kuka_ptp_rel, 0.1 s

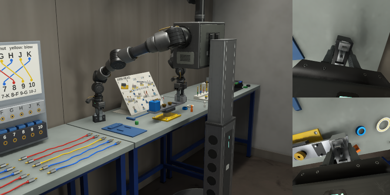R joints 78 16 -126 132 -67 -34 24, 283 -169 108, 0 0 -100, -1 -100 0, 40. L joints 71 20 -120 39 -53 15 8, 614 354 24, 0 0 -100, 94 -35 0, 40. Torso joints 932. Base. Camera -867 1745 613, 59 -77 -22, -79 -61 -1

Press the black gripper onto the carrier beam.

R: GRIP(51.8)
L: GRIP(29.8)
